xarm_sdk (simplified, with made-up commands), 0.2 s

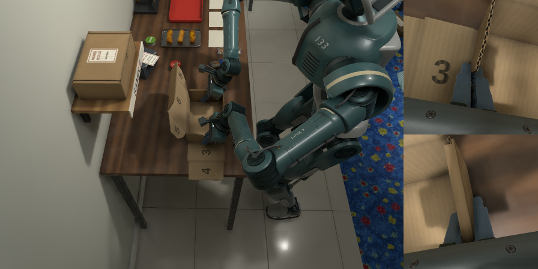R 456 -91 23, 50 0 -87, -1 -100 0, 9. L 450 120 26, 48 0 -87, -1 -100 0, 3. Base. Camera 442 764 1078, 2 -54 -84, -100 -1 -2
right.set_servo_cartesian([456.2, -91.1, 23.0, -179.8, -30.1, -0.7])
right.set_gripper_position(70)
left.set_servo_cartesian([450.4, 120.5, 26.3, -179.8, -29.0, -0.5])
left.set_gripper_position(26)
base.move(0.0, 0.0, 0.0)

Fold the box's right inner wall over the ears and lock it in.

right.set_servo_cartesian([453.7, -92.1, 15.7, -179.9, -33.0, -0.6])
right.set_gripper_position(51)
left.set_servo_cartesian([451.4, 120.6, 25.3, -180.3, -28.9, -0.2])
left.set_gripper_position(189)
base.move(0.0, 0.1, 0.0)
